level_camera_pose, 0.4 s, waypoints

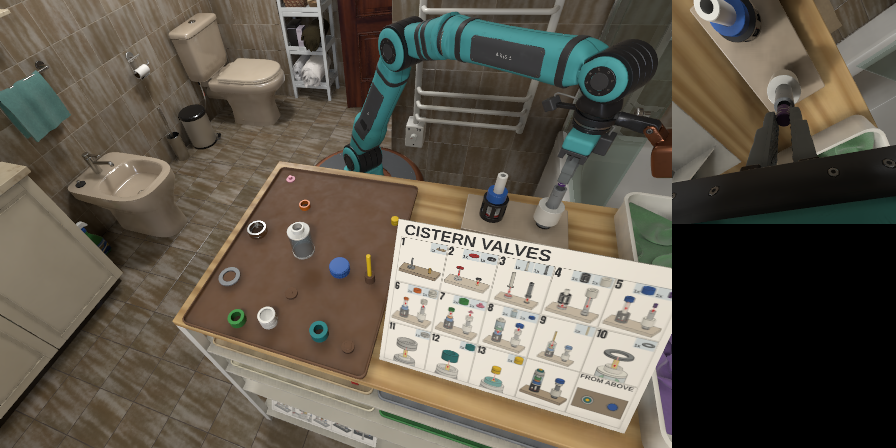R 431 555 587, 0 100 0, 67 0 74, 14. Base. Camera 737, -8 74 66, 99 11 0
R608639397500600500567500574014 B500500500

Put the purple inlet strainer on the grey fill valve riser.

R608641397500600500567500574006
